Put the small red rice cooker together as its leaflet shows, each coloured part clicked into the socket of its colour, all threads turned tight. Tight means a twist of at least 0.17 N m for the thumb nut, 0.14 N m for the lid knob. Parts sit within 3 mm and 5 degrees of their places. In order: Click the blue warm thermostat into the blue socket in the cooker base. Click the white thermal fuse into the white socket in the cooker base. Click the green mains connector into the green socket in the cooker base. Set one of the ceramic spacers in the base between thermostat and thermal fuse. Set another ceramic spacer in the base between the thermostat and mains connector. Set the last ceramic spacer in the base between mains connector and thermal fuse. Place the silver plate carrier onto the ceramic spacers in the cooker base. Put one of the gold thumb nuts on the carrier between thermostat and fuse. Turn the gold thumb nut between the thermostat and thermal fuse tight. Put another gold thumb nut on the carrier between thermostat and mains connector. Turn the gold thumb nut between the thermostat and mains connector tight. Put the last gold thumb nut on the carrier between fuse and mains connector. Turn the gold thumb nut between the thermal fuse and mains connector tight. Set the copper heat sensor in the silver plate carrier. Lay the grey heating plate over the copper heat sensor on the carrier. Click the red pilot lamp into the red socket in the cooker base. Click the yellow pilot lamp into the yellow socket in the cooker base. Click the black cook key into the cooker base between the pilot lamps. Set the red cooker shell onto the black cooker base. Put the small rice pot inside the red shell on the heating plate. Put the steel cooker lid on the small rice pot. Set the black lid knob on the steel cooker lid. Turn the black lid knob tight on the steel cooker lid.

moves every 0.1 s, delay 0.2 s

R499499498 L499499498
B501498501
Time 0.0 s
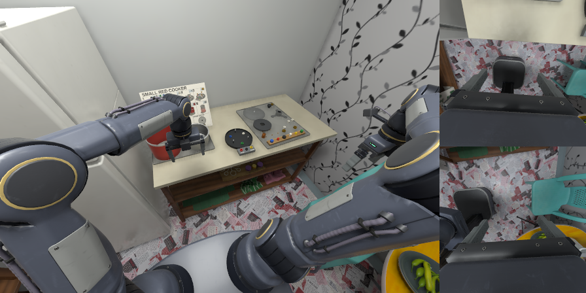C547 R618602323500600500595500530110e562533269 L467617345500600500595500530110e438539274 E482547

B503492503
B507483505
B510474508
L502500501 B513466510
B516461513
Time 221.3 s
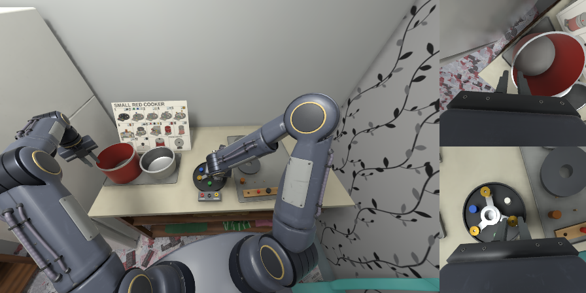C547 R499657349505592539599500488022e548545313 L356636350500600500567500574019e401561288 E486547

R501504497
R500503498
R500503499
R501504499
R501499499
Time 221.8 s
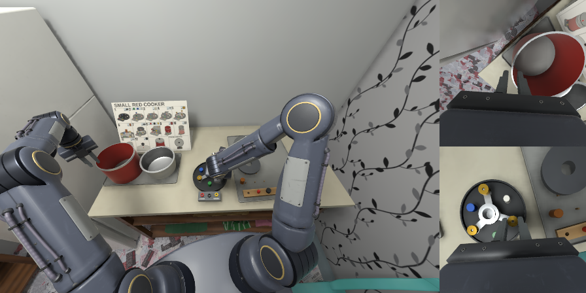C547 R499659348505592539599500488022e547546314 L356636350500600500567500574019e401561288 E486547

hold
hold
hold
hold
hold
hold
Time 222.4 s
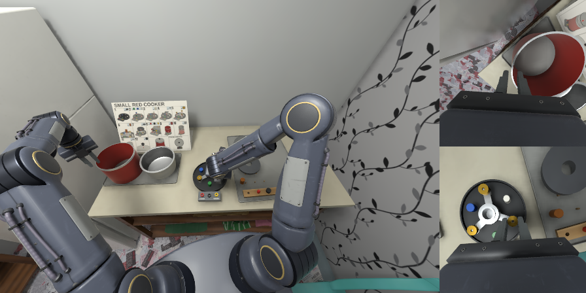C547 R499659348505592539599500488022e547546314 L356636350500600500567500574019e401561288 E486547

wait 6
R501498499
hold
R501499498
R501501498
R500502499
R500503499
R501504499
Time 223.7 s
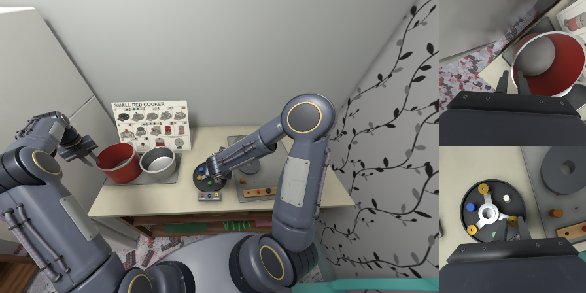C547 R499659348505592539599500488022e547546314 L356636350500600500567500574019e401561288 E486547

R501504499
R501503499
R501502499
hold
hold
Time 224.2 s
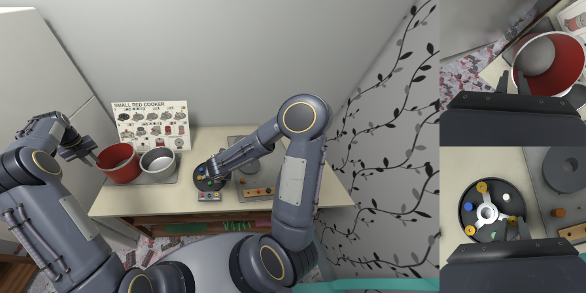C547 R499661348505592539599500488022e545547315 L356636350500600500567500574019e401561288 E486547

R501500499500500500510
hold
hold
hold
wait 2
R501501500497500500500
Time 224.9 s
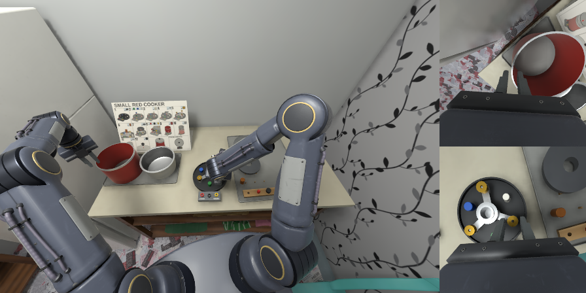C547 R499661347505592539599500488032e545547315 L356636350500600500567500574019e401561288 E486547

R501502500490500501500
R501503500484500502500
R501503499483500503500
R501504499483500502500
R500503499482500502500
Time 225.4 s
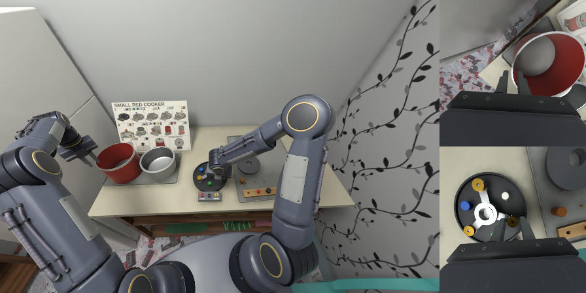C547 R499663348503597524599500488032e549549317 L356636350500600500567500574019e401561288 E486547

R500502499484491502500
R500501499491471501500
R501500499498454500500e512513510
R501500499501447500500
R501500499501447500500
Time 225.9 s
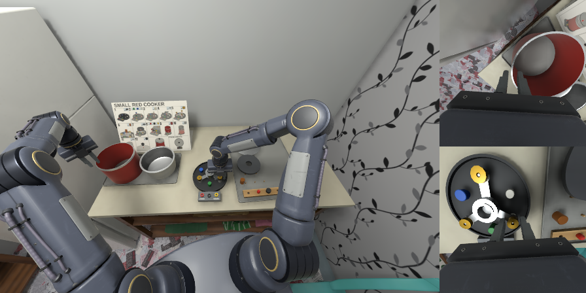C547 R499664347500600499599500516032e556557324 L356636350500600500567500574019e401561288 E486547

R501500499500447500500
R500499499500447500500e511514508
R500499500500447500500
R501500500500448500500
R501499499500447501500
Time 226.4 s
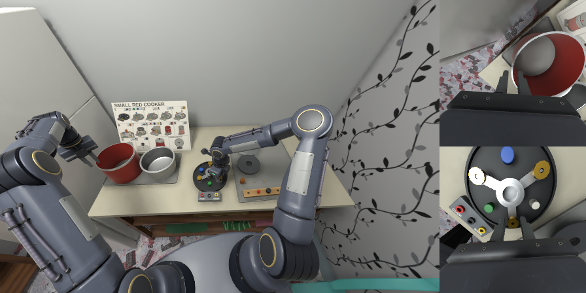C547 R499664347500600500540500592032e562563328 L356636350500600500567500574019e401561288 E486547

R501499499500448500500e509514507
R500500499501447500500
R500500499500447500500
R501499499500446500500e508514506
R501500500500447501500
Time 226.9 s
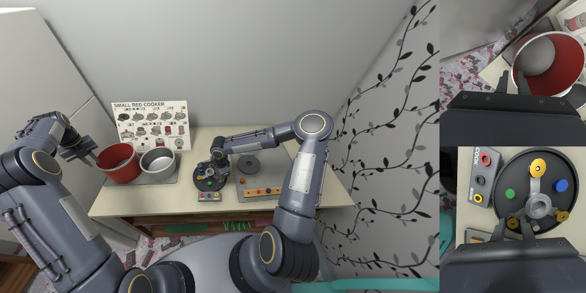C547 R499664347500600500445500583032e567569331 L356636350500600500567500574019e401561288 E486547

R501500499500446501500
R500499499500447500500e505514505
R500499499501447500500
R500500500501448500500
R501500499500447500500e505514505
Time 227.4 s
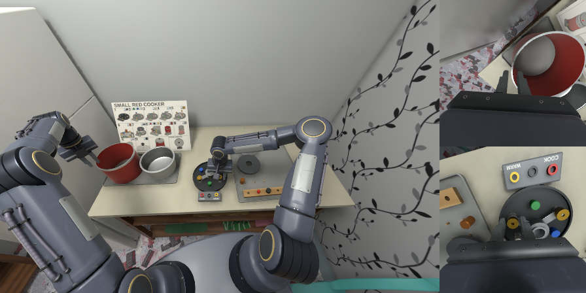C547 R499664347500600500400500498032e571576334 L356636350500600500567500574019e401561288 E486547

R501499499500447500500
R501500499500448500500
R500500499500454500500e504512504
R500499499500471500500
R501499500500484500500
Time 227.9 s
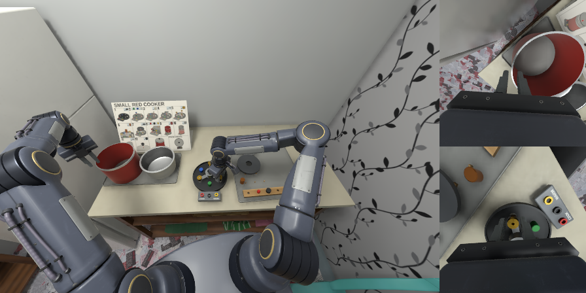C547 R499664347500600500440500420032e573582336 L356636350500600500567500574019e401561288 E486547

R500500499500489500500
R500500498500490500500e504525507
R500500498500490500500e510554512
R499500499500492500500e506584514
R501499500e499589509 Le500501501
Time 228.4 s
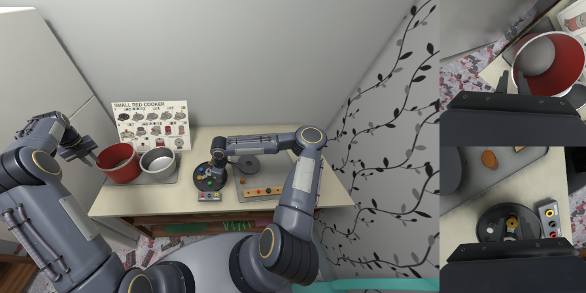C547 R499664347500600500474500403032e575589338 L356636350500600500567500574019e401561288 E486547

R502499501500500500500e496552503
R502500500e498517500
hold
hold
hold
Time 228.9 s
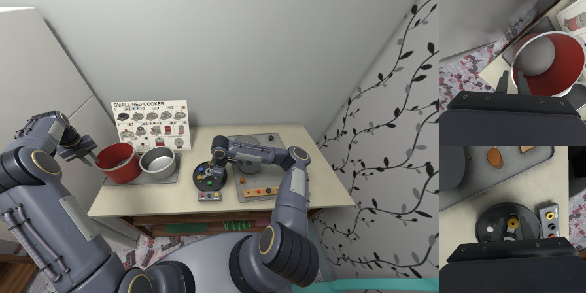C547 R499664348500600500479500402032e576620341 L356636350500600500567500574019e401562288 E486547

hold
R499499499500500500487e499496501
Re499493501
R499499499 Le500500501
hold
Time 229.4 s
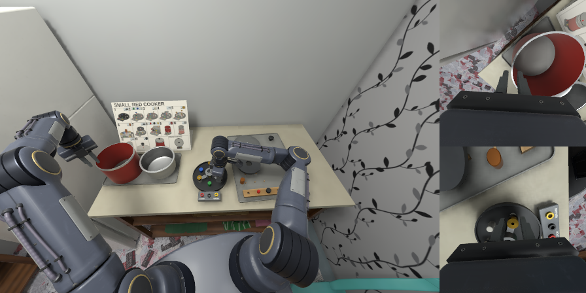C547 R499663347500600500479500402032e576618341 L356636350500600500567500574019e401561288 E486547

hold
hold
hold
R500500499500500501495
hold
hold
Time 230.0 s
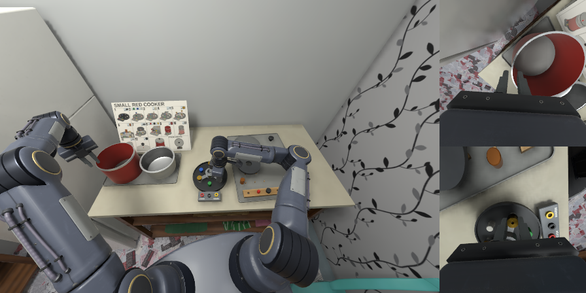C547 R499664347500600500479500402023e576617341 L356636350500600500567500574019e401561288 E486547

R500500499500522500500e502484499 Le500501501
R500500499500544500500
R500500499500552500500e500492500
R500500498500552500500
R500500498500553500500e499496500
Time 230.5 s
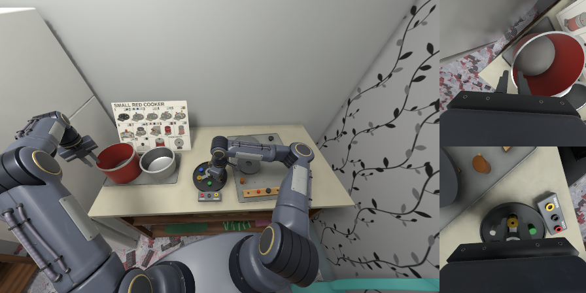C547 R499664347500600500457500410023e577612341 L356636350500600500567500574019e401561288 E486547

R500500498500553500500e500500500
R500500498500552500500
R499500498500553500500e500496500
R499500498500552500500e500498500
R499500498500549500500e498499501 Le499500502
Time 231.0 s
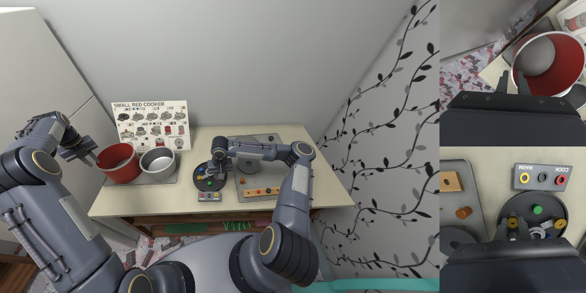C547 R499664348500600500401500485023e577610340 L356636350500600500567500574019e401561288 E486547

R499500498500538500500
R499500499500525500500
R499500499500518500500e498503501
R499500499500518500500
R499500499500518500500
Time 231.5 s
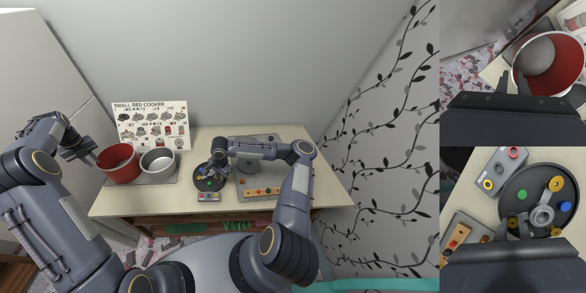C547 R499664347500600500425500566023e577608341 L356636350500600500567500574019e401561288 E486547

R499500499500520500500
R499500499500531501500e499499500
R499500499500545501500
R499500499500551500500e500497500
R499500500500552500500e500499500
